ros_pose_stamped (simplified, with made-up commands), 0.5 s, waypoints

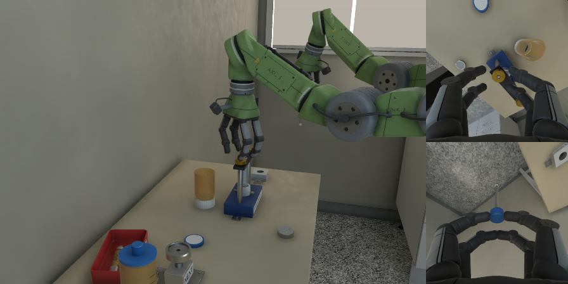R 537 -414 250, 31 -15 -94, 43 90 0, 17, tips 18 -16 131, 18 17 131, -18 5 130, -18 -6 130. L 528 77 183, 2 -2 -100, 90 -44 3, 38, tips 19 27 146, 18 -27 147, -18 -27 147, -18 27 146. Base. Camera 119 941 519, 47 -83 -31, -87 -49 0
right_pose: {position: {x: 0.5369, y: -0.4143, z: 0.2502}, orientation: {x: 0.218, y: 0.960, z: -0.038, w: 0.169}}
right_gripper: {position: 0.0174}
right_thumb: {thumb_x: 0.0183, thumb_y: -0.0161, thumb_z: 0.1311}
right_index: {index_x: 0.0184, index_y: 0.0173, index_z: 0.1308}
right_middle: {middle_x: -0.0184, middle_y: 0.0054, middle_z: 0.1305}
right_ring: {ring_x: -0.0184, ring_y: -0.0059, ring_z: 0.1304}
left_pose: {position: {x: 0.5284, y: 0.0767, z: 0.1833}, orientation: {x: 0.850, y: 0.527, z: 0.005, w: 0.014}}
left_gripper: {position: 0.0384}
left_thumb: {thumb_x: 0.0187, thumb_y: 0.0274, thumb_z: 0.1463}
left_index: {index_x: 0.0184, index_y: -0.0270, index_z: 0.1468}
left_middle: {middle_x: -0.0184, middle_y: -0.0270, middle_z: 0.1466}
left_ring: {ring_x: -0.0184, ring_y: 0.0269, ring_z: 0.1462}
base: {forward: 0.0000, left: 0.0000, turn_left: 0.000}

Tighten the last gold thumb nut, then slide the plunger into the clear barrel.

right_pose: {position: {x: 0.5400, y: -0.3339, z: 0.2699}, orientation: {x: 0.120, y: 0.979, z: -0.022, w: 0.164}}
right_gripper: {position: 0.0027}
right_thumb: {thumb_x: 0.0184, thumb_y: -0.0026, thumb_z: 0.1236}
right_index: {index_x: 0.0134, index_y: -0.0057, index_z: 0.1148}
right_middle: {middle_x: -0.0184, middle_y: -0.0154, middle_z: 0.1154}
right_ring: {ring_x: -0.0184, ring_y: 0.0143, ring_z: 0.1154}
left_pose: {position: {x: 0.5221, y: 0.1960, z: 0.2118}, orientation: {x: 0.729, y: 0.679, z: 0.067, w: 0.054}}
left_gripper: {position: 0.0398}
left_thumb: {thumb_x: 0.0187, thumb_y: 0.0276, thumb_z: 0.1462}
left_index: {index_x: 0.0184, index_y: -0.0272, index_z: 0.1467}
left_middle: {middle_x: -0.0184, middle_y: -0.0275, middle_z: 0.1465}
left_ring: {ring_x: -0.0184, ring_y: 0.0274, ring_z: 0.1461}
base: {forward: 0.0001, left: 0.0002, turn_left: 0.000}
